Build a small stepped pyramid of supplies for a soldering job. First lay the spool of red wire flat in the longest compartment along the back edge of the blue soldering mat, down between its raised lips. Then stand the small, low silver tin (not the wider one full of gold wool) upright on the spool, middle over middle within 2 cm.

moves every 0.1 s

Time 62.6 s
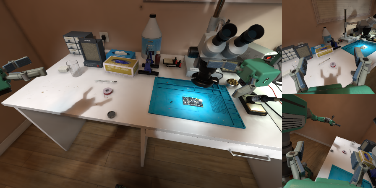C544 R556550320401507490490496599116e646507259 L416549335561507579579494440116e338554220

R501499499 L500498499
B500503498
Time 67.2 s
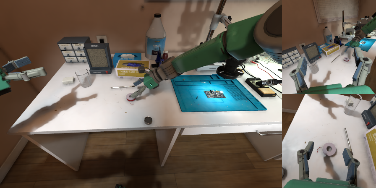C544 R491604365425565507509500600082e571515305 L416549334561507579579493440116e339554220

R494509505
R496506503
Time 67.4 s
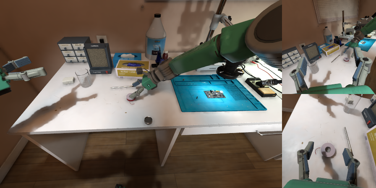C544 R489606366425566507510500600082e568518306 L416549334561507579579493440116e339554220

R498503501
hold
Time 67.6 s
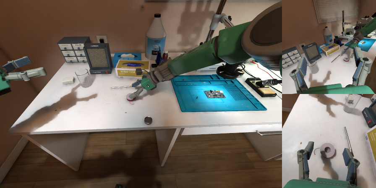C544 R489607366425566508510500599081e568519306 L416549334561507579579493440116e339554220

hold
R501498499
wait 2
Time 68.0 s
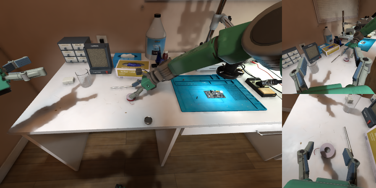C544 R489607367425566508510500599081e568519306 L416549334561507579579493440116e339554220

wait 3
R501497498
hold
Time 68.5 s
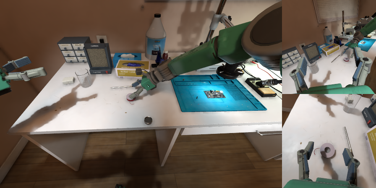C544 R489607366425566508510500599081e568519306 L416549334561507579579493440116e339554220

hold
R501498499
hold
R500499499
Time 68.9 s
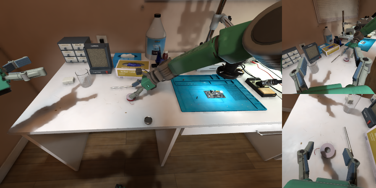C544 R489607366425566508510500599081e568519306 L416549334561507579579493440116e339554220

R497505500500500499500
R494512501
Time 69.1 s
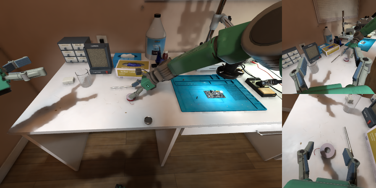C544 R488608367426566508510500599081e566520306 L416549334561507579579493440116e339554220

R494516500
R497516500
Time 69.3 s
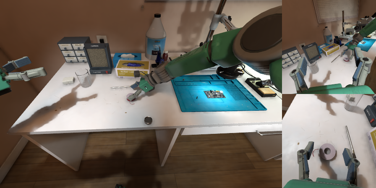C544 R486612367426567507510500600081e565523307 L416549334561507579579493440116e339554220

R499511500500500500500
R500507499
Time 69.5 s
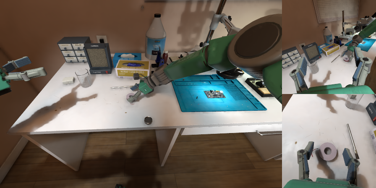C544 R486615367426567507510500600082e564526307 L416549334561507579579493440116e339554220

R501503499
hold
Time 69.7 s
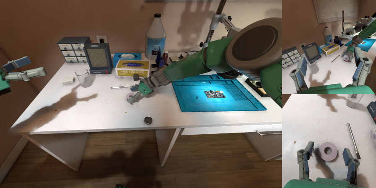C544 R486616367426567507510500600082e564527307 L416549334561507579579493440116e339554220

hold
R501498499500500500460
R501498499500500500460
R501499499500500500460
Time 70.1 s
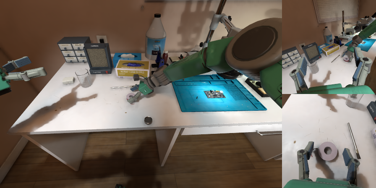C544 R486616367426567507510500600081e564527307 L416549334561507579579493440116e339554220

hold
R501498498
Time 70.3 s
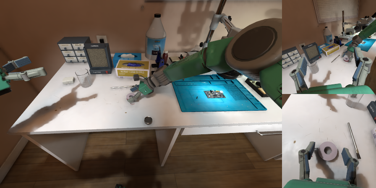C544 R486616367426567507510500600066e564527307 L416549334561507579579493440116e339554220

R501498498500500500469
R501498499
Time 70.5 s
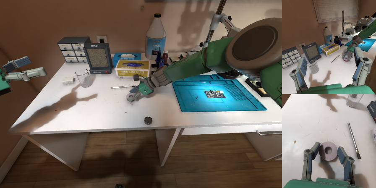C544 R486616367426567507510500600051e564527307 L416549334561507579579493440116e339554220

hold
hold
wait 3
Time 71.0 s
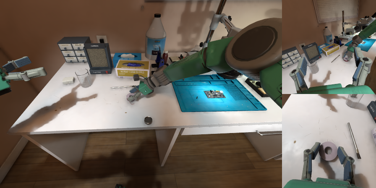C544 R486616367426567507510501600051e564527307 L416549334561507579579493440116e339554220

R504489500
R510481503501501500500
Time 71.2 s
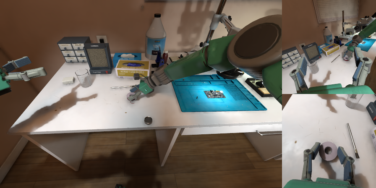C544 R487613368426567507510500599051e564526307 L416549334561507579579493440116e339554220

R522478509501507500500
R532480513500512501500
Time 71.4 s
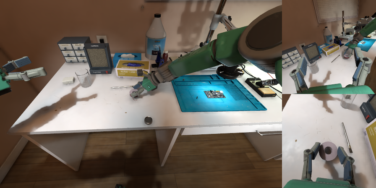C544 R493609370427567513517500599051e568521307 L416549334561507579579493439116e339554220

R537484515500516501500
R537489515500517500500
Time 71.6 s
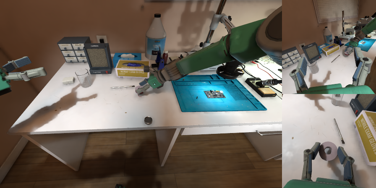C544 R501606374429566522529500596051e574517306 L416549334561507579579493439116e339554220

R536492515500517500500
R535494515500518500500
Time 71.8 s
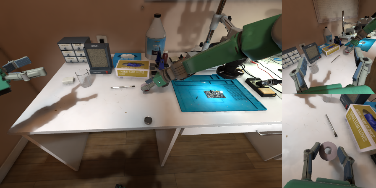C544 R508605377432566531542500591051e579515305 L416549334561507579579493439116e339554220

R533496514500518500500
R532497513500518500500
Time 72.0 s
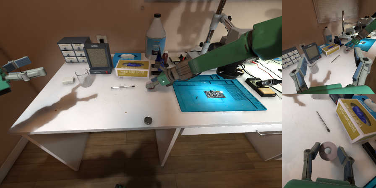C544 R515605381437567540554500584051e584514304 L416549334561507579579493439116e339554220

R532498513500518500500
R531498514500518500500
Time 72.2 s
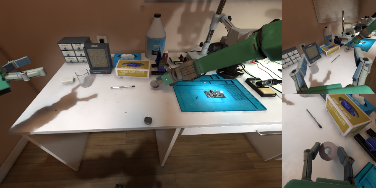C544 R522605384443567548565500576051e589514303 L416549334561507579579493439116e339554220

R531498513500518500500
R531498512500518500500
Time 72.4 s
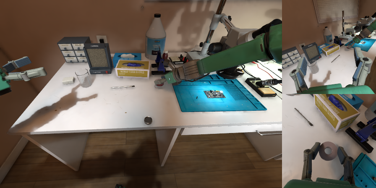C544 R529604387450567556575501566051e594515303 L416549334561507579579493439116e339554220

R530499512500518500500
R530499513500518500500
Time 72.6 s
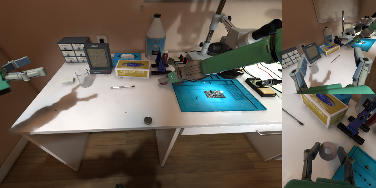C544 R535605390459567562583501555051e598517302 L416549334561507579579493439116e339554220

R530499512501517500500
R531500512501517500500
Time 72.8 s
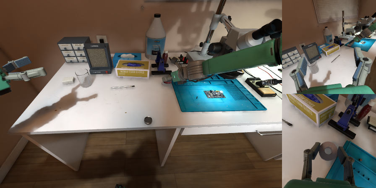C544 R542605393467567567590500544051e602519301 L416549334561507579579493439116e339554220

R531500512500518500500
R531500512500518500500
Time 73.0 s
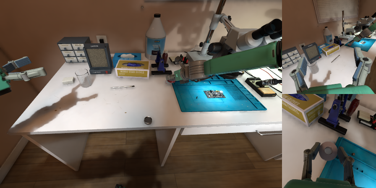C544 R549605396476567571595501531051e604521301 L416549334561507579579493440116e338554220

R532499513501518500500e499506502
R533500513501518500500e497505502
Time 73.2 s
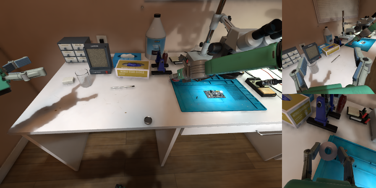C544 R556605399486566574598501518051e604522301 L416549334561507579579493440116e339554220

R533501513500518500500e495506503
R534501513500518500500
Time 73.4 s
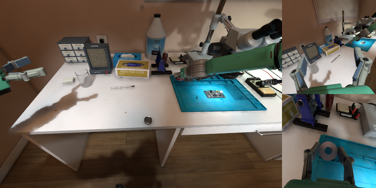C544 R563606402496567574600501504051e604523301 L416549334561507579579493440116e339554220

R536501514500518500500
R537502514500518500500
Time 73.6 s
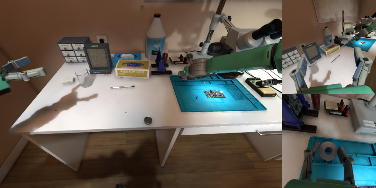C544 R571607406507567574600501490051e603525302 L416549334561507579579493440116e339554220

R537503514500517500500
R535504514501515500500
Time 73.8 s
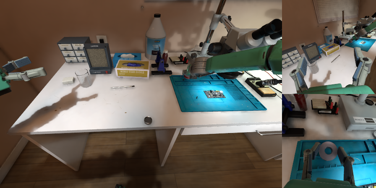C544 R579608409516567573598501478051e602527303 L416549334561507579579493440116e339554220

R529504511501509500500
R522504508500504500500
